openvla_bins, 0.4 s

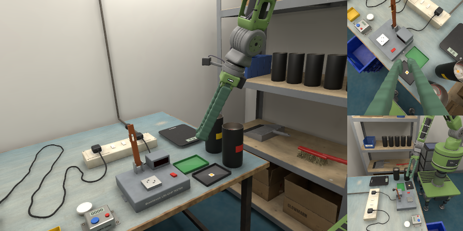R 100 56 807, -35 85 39, 11 -37 92, 16. Camera 502, -7 -94 -33

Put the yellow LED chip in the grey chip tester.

127 131 129 126 131 129 30
